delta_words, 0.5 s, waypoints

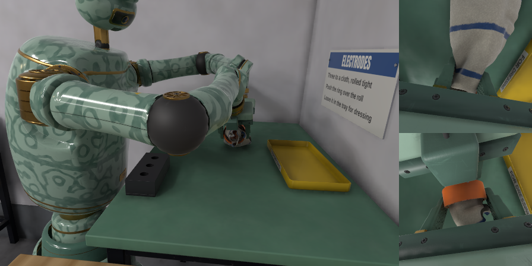R 114 240 766, 19 80 58, 98 -9 -19, 66. L 122 257 804, -2 98 -18, 99 -1 -17, 34. Base. Camera 1184, 1 30 95, 100 -3 0

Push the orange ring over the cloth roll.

R right 105 up 21 near 54 ccw 3 tipright 7 close 14 L right 103 up 23 near 53 ccw 4 tipright 7 close 10 B500500500
